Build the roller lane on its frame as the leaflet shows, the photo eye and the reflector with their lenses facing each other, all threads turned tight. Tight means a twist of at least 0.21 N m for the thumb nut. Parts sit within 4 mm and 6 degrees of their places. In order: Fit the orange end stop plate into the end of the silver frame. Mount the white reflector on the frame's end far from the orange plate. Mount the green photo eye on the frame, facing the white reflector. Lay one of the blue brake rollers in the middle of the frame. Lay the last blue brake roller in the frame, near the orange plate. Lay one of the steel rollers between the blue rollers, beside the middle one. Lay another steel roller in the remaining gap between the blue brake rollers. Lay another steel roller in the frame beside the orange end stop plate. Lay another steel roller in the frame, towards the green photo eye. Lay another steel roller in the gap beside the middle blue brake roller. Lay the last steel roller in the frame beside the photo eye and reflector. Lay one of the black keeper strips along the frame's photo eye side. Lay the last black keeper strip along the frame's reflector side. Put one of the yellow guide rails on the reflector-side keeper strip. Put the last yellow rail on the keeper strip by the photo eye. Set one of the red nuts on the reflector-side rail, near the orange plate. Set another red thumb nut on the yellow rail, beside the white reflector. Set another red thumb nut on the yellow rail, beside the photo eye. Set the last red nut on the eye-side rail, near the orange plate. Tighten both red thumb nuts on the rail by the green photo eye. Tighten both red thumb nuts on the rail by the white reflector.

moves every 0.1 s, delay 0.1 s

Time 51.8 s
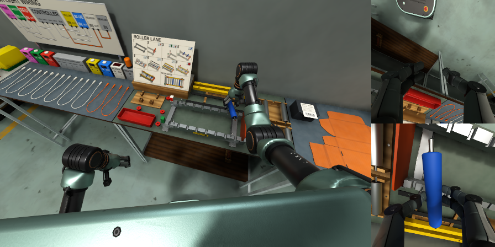C557 R566650379500600500400500491025t500480645i512522646m488522646e566604300 L427651294498598521403503477036t500527645i512474646m488474647e416624210

hold
R483499497500503500500
R464498494500506500500
R453498493500508500500
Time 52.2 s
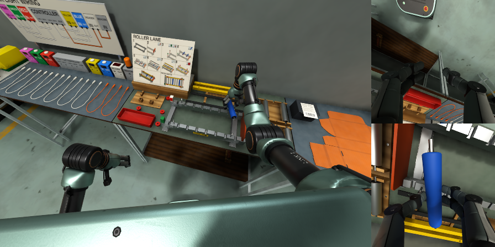C557 R563651378500600500400500493025t500480645i512522646m488522646e563604299 L426651294498598520403503477036t500527645i512474646m488474647e415624209

R450497494501508500500
R450499495500508500500
R451499495500509500500
R452499495500509500500
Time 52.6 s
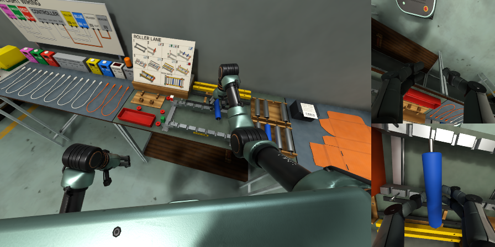C557 R543651377500600500400500505025t500480645i512522646m488522646e551605299 L427651294498598521403503477036t500527645i512474646m488474647e416624210

R453501494500508501500
R462510495501508501500
R474521496501508500500
R487526497500506500500
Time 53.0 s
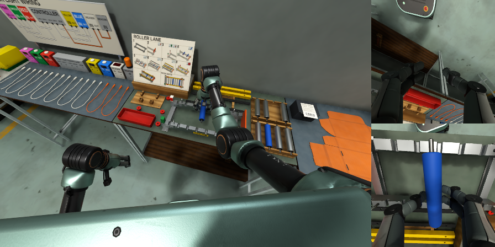C557 R524653375500600500402500517025t500480645i512522646m488522646e539603297 L427651294498598520403503477036t500527645i512474646m488474647e416624209

R496526498500504500500
R502519499
R502511499
R501503499
